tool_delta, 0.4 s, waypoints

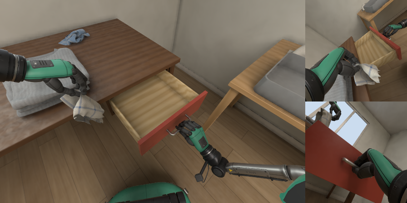R 137 538 260, -58 40 71, -26 -92 30, 0, tips 16 40 123, 20 50 125, 3 46 124, -12 52 120, -28 55 109. L -222 301 264, 13 98 11, -75 17 -63, 0, tips 15 -41 123, 21 -55 125, 5 -53 124, -13 -49 122, -28 -51 109. Base. Head -8 42. Camera 1236, 2 79 61, 100 -3 0

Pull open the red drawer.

R499495489500500501500t505533481i499479489m502494496r500498499l501496499 L500500500t501488495i499509497m500503499r500500500l500500500 B500500500
